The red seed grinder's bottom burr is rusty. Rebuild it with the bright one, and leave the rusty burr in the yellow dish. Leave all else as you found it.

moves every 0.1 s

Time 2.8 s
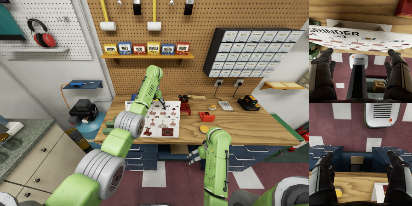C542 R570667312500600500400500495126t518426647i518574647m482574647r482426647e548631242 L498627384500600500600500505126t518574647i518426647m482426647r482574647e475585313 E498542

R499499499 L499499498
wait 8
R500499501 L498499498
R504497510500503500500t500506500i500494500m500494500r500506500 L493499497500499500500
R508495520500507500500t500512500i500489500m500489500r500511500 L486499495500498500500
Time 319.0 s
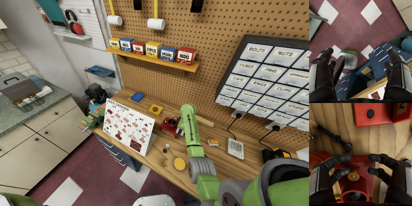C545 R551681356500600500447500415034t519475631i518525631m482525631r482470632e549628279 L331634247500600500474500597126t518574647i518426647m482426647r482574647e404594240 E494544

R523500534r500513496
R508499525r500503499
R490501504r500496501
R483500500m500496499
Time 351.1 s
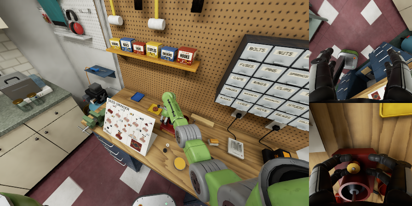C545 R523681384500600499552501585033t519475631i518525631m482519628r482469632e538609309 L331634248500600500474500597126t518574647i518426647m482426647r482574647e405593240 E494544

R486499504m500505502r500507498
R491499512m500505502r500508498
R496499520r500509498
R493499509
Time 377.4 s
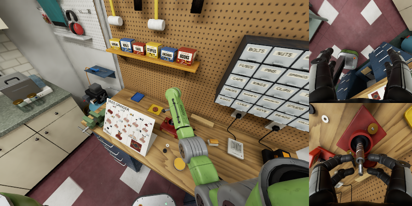C545 R540660373520598505481499598030t518477631i518523631m482523631r482477631e540612295 L331635248500600500474500597126t518574647i518426647m482426647r482574647e404595240 E494544

R500489498t500497500i500502500m500503500r500497500
R497478498t500492500i500508500m500509500r500491500
R496469499500498501500t500489504i500513506m500514506r500486506
R497467499499497501500t500487511i500517514m500517514r500483514
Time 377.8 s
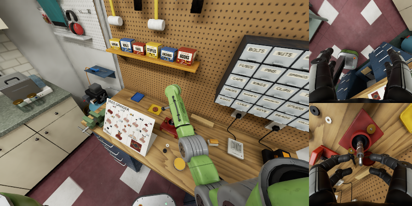C545 R538653373520598506480499598044t518470632i518530632m482530632r482470632e540608295 L331635248500600500474500597126t518574647i518426647m482426647r482574647e404595240 E494544

R503472502499497502500t500482515i500513513m500513513r500487513
R510483506499496502500t500484511i500516509m500515509r500485509
R520497512499494503500t500489505e509491511
R528511516498492504500e514497513
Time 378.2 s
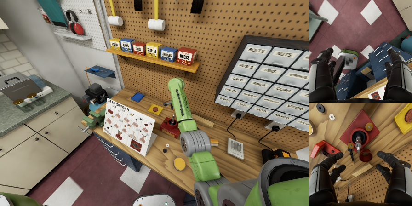C545 R542646376517598505473499596084t518450647i518550646m482550646r482450646e542603299 L331635248500600500474500597126t518574647i518426647m482426647r482574647e405595240 E494544

R534523519498489506500
R536532520498486507500
R535536519498485507500
R533540517498485506500
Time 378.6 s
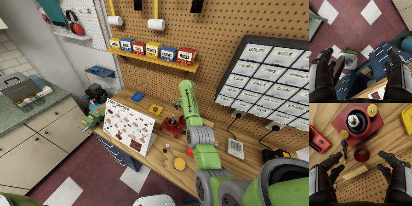C545 R555657384507600503457501590088t518448647i518552647m482551647r482448647e549605306 L331635248500600500474500597126t518574647i518426647m482426647r482574647e404594240 E494544

R528542515498487505500
R523542511498490504500
R514534506500494503500
R507523502501497501500
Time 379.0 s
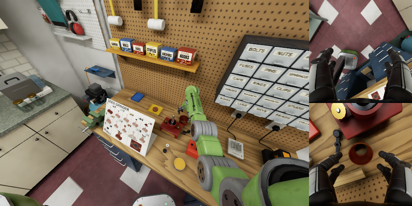C545 R564674389500600499444501583088t518448647i518552647m482551647r482448647e555606313 L331635247500600500474500597126t518574647i518426647m482426647r482574647e404594240 E494544

R502512500501498500500
R501505499501499500500
hold
R501500499
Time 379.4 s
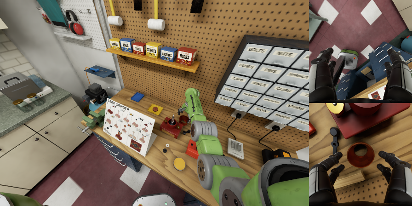C545 R564677389500600500443500582088t518448647i518552647m482551647r482448647e556607313 L331635248500600500474500597126t518574647i518426647m482426647r482574647e404594240 E494544

hold
hold
hold
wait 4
R500499498
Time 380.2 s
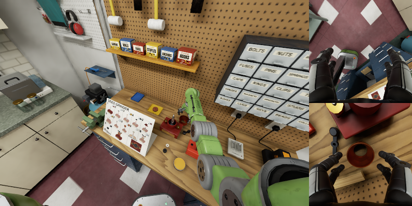C545 R564677390500600500443500582088t518448647i518552647m482551647r482448647e556607313 L331635248500600500474500597126t518574647i518426647m482426647r482574647e404594240 E494544

hold
hold
hold
R501505499
R501511499
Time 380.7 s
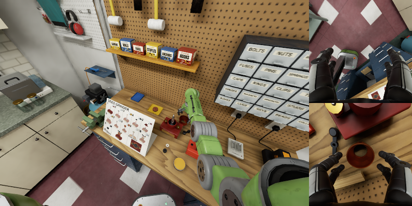C545 R564679389500600500443500582088t518448647i518552647m482551647r482448647e556608313 L331635248500600500474500597126t518574647i518426647m482426647r482574647e404594240 E494544

R500513498
R500511499
R501510499
R501509499
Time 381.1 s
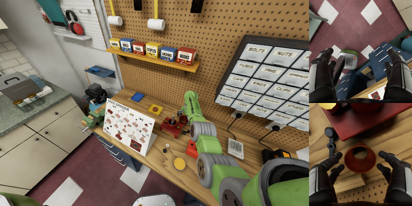C545 R564683389500600500443500582088t518448647i518552647m482551647r482448647e556609313 L331635248500600500474500597126t518574647i518426647m482426647r482574647e404594240 E494544

hold
hold
R501500499
Rt500504500i500498500m500497500r500503500
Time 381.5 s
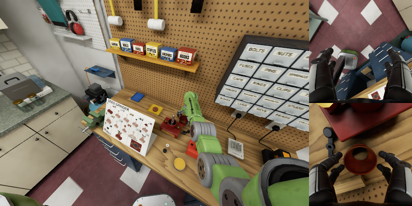C545 R564685389500600500443500582087t518448647i518552647m482551647r482448647e556609313 L331635248500600500474500597126t518574647i518426647m482426647r482574647e404594240 E494544

Rt500510497i500492500m500492499r500508499
Rt500511495i500488495m500489495r500511495
Rt500502500i500494500m500494500r500505500
Rt500506502i500489501m500488501r500511501
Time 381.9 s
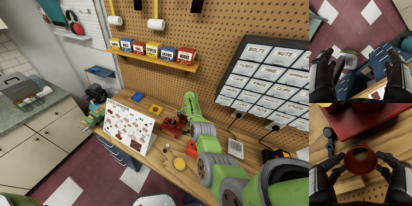C545 R564685389500600500443500582073t518455645i518545645m482545645r482455645e556609313 L331635248500600500474500597126t518574647i518426647m482426647r482574647e404594240 E494544

Rt500514501i500481500m500478500r500521500
Rt500516499i500479498m500476498r500524498
Ri500479497
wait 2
R501489498
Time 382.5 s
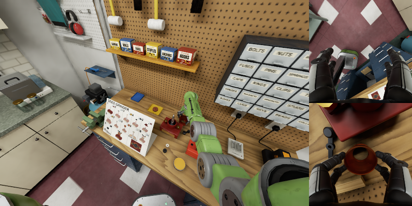C545 R564684389500600500443500582069t518458646i518543646m482543646r482457646e556609314 L331635248500600500474500597126t518574647i518426647m482426647r482574647e404594240 E494544

R501478498
R501468499
R501464498
R499463493
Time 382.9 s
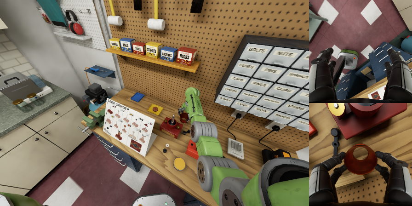C545 R564673389500600500443500582069t518458646i518543646m482543646r482457646e556607312 L331635247500600500474500597126t518574647i518426647m482426647r482574647e404594240 E494544

R498462487499501501500
R495459480499502501500
R493454474499504500500
R489453470499508500500e494490480
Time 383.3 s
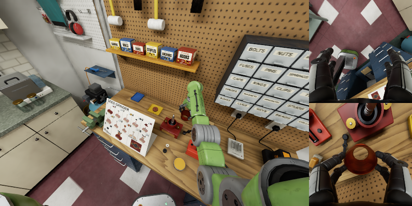C545 R561657382500600500445500584069t518458646i518543646m482543646r482457646e554604305 L331635247500600500474500597126t518574647i518426647m482426647r482574647e404594240 E494544

R486453471499513500500
R482455474499521501500
R478458477499528501500
R477464483499532501500
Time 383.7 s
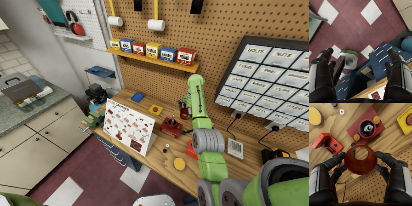C545 R554639371500600501470499596069t518458646i518543646m482543646r482457646e551597296 L331635248500600500474500597126t518574647i518426647m482426647r482574647e404595240 E494544

R477470489498533501500e490479497
R476476495498534501500e490487504
R475482500499534500500e489491507
R475490504499533500500e489491507 Le500501500
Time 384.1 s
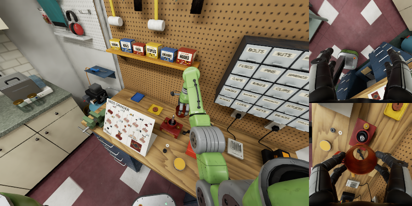C545 R544629369500600500518500598069t518458646i518543646m482543646r482457646e547590295 L331635248500600500474500597126t518574647i518426647m482426647r482574647e404595240 E494544

R476497507500531500500
R480506507500526501500
R487515505500519501500
R495524502500510500500
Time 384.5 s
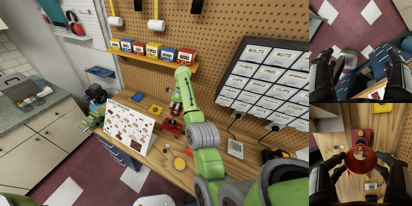C545 R535631372500600499553501585069t518458646i518543646m482543646r482457646e544589298 L331636248500600500474500597126t518574647i518426647m482426647r482574647e404595240 E494544

R500529500501504500500
R501532499
R502533499
R501533498
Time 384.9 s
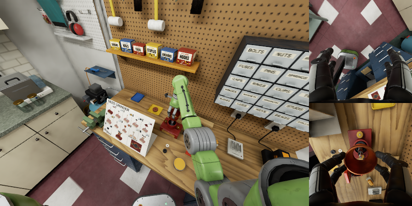C545 R535645372500600499556500583069t518458646i518543646m482543646r482457646e543597297 L331636248500600500474500597126t518574647i518426647m482426647r482574647e404595240 E494544

R501532498
R501526499
R501519499
R501510499
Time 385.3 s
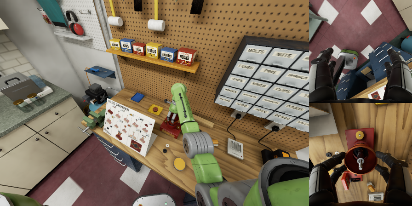C545 R535656372500600499556500583069t518458646i518543646m482543646r482457646e543604296 L331636248500600500474500597126t518574647i518426647m482426647r482574647e404595240 E494544

R501504499
hold
R501500498
hold
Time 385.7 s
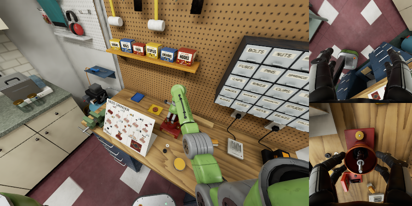C545 R535657372500600500556500583069t518458646i518543646m482543646r482457646e543605296 L331636248500600500474500597126t518574647i518426647m482426647r482574647e404595240 E494544

R501499499
hold
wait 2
R501503499
R500508500
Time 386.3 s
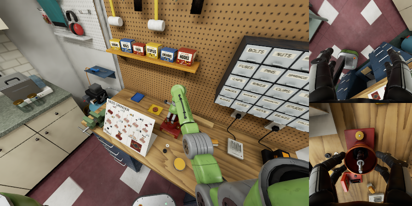C545 R535658372500600500556500583069t518458646i518543646m482543646r482457646e543605296 L331636248500600500474500597126t518574647i518426647m482426647r482574647e404595240 E494544

R500509500
R501507499
R502504499
hold
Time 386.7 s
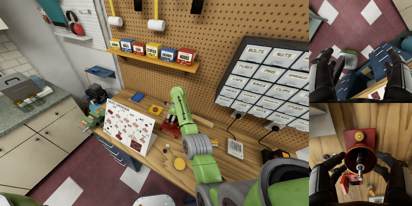C545 R534661372500600500556500583069t518458646i518543646m482543646r482457646e543607296 L331636248500600500474500597126t518574647i518426647m482426647r482574647e404595240 E494544

hold
hold
hold
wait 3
R502501499t500507499i500489499m500488499r500511499
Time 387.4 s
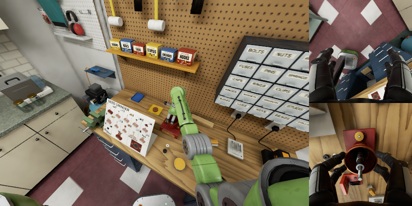C545 R535661372500600500556500583069t518458646i518543646m482543646r482457646e543607296 L331636248500600500474500597126t518574647i518426647m482426647r482574647e404595240 E494544

Rt500499500i500499500m500499500r500500501
R502500498i500501500m500501500r500499500
Rt500499500i500502500m500502500r500499500
Rt500499500i500502500m500502500r500499500
R501500499t500498500i500502500m500502500r500498500
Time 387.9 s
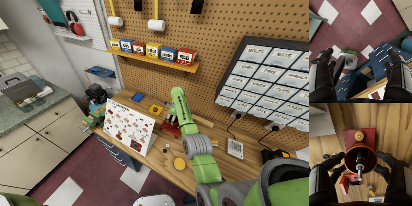C545 R535662372500600500556500583074t519455646i518545646m482546646r482455647e543607296 L331636248500600500474500597126t518574647i518426647m482426647r482574647e404595240 E494544

Rt500493500i500507500m500506500r500494500
Rr500494500
Ri500504500
hold
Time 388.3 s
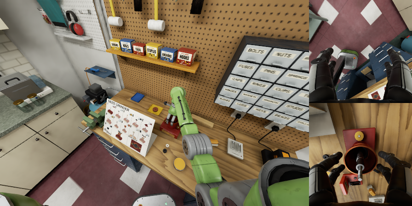C545 R535662372500600500556500583087t519448646i518552647m482551646r482449647e543607296 L331636248500600500474500597126t518574647i518426647m482426647r482574647e404595240 E494544

hold
Rr500499500
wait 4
R501488499t500506500i500494500m500494500r500505500
R501477499500498500500t500512495i500489495m500488495r500511496
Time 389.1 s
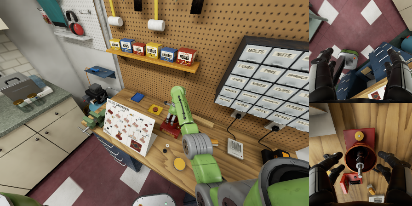C545 R535659372500600500556500583081t519452646i518549646m482549646r482451647e543606296 L331636248500600500474500597126t518574647i518426647m482426647r482574647e404595240 E494544

R501474499500488500500t500511494i500488493m500488493r500511494
R501478498499478500500t500507493i500488487m500488487r500512488
R501477498499470500500t500506492i500488488m500488488r500512487e499494505
R501474497500466500500t500511491i500489492m500489492r500511491e499495505
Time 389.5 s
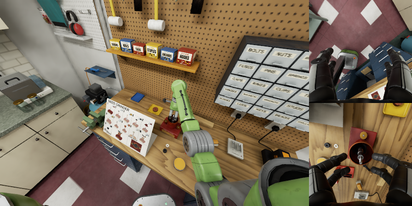C545 R535650372500600499531500595054t519463638i518533634m482533634r482466635e543602297 L331635248500600500474500597126t518574647i518426647m482426647r482574647e404595240 E494544

R500471494500465500500t500509493i500497497m500497497r500509496e499491501
R499470489500467499500t500506496i500497499m500497499r500502499
R498478482500471499500t500503498i500497499m500497499r500503499
R497490476499474499500t500502500i500499499m500499499
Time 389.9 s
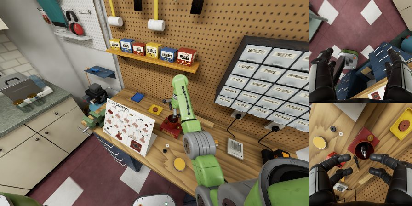C545 R534639367501600501480499598038t519473631i518527631m482526630r482474631e543599294 L331636248500600500474500597126t518574647i518426647m482426647r482574647e404595240 E494544

R495507469499473500500t500497503i500493498m500493498r500507498
R493523464499470500500t500502500i500498500m500499500r500501500
R492538463499469499500
R492545465499469499500
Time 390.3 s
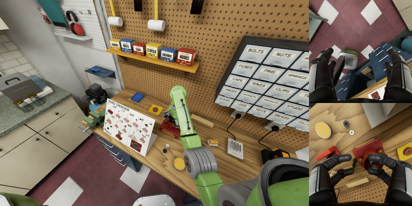C545 R530649353502600502440500580034t519474631i518524630m482525630r482476630e543608282 L331636248500600500474500597126t518574647i518426647m482426647r482574647e404595240 E494544

R492551468499472500500
R493553473500476500500
R494555478500480500500
R496556483500482500500
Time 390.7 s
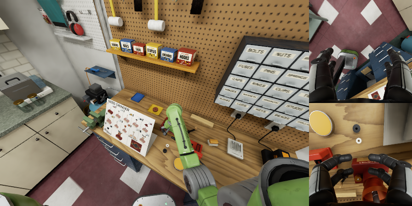C545 R527671343502600502417500556034t519475631i518524630m482525630r482475631e543625270 L331636248500600500474500597126t518574647i518426647m482426647r482574647e404595241 E494544

R497556488500485500500
R498553492501489500500
R500542496501493500500
R501529498501496500500
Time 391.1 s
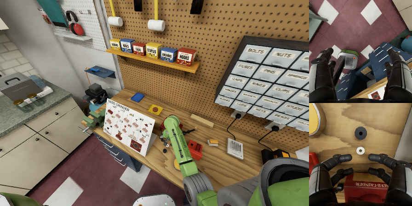C545 R526690340502600502410501544034t519475631i518524630m482525630r482475631e544634265 L331636248500600500474500597126t518574647i518426647m482426647r482574647e404595240 E494544

R501515499
R501506499
hold
hold
hold
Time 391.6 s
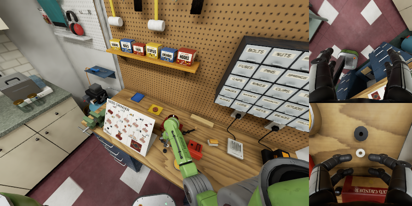C545 R526694341502600503409501542034t519475631i518524630m482525630r482475631e544635264 L331636248500600500474500597126t518574647i518426647m482426647r482574647e404595241 E494544

hold
hold
R501507500
R501513501
R501515500
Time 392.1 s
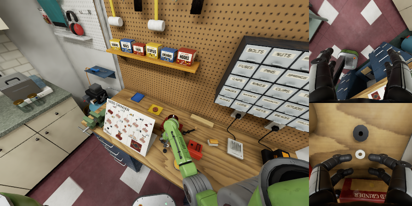C545 R526697341502600503409501542034t519475631i518524630m482525630r482475631e544636264 L331636248500600500474500597126t518574647i518426647m482426647r482574647e404595241 E494544

R501512500
R501508499
R501502499501500501500
hold
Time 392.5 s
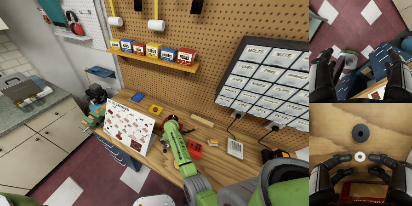C545 R526700341502600503409500542033t519475631i518524630m482525630r482475631e544637264 L331636248500600500474500597126t518574647i518426647m482426647r482574647e404595240 E494544

R501500499t500502500i500498500m500498500r500503500
Rt500504500i500495500m500496500r500505500
Rm500496500r500505500
Rt500503500i500496500m500496500r500505500
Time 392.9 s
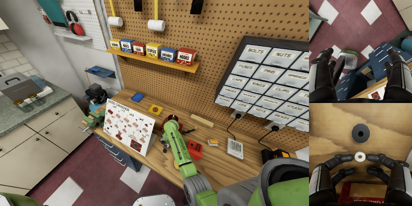C545 R526700341501600503409500542026t519479630i518520630m482522630r482480631e544637264 L331636248500600500474500597126t518574647i518426647m482426647r482574647e404595241 E494544

Rt500503500i500496500m500496500r500505500
Ri500496500m500496500r500505500
Rt500503500i500496500m500496500r500505500
Rt500503500i500496500m500496500r500505500
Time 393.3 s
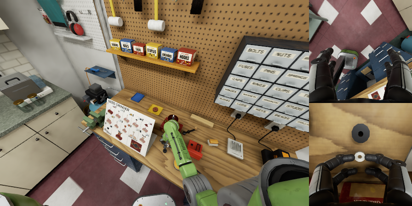C545 R526700341501600503409500542019t519481630i518517630m482517630r482486631e544637264 L331636248500600500474500597126t518574647i518426647m482426647r482574647e404595241 E494544

Rt500499500i500501500m500496500r500505500
Rm500496500r500505500
Rm500496501r500505500
Rm500496500r500505500
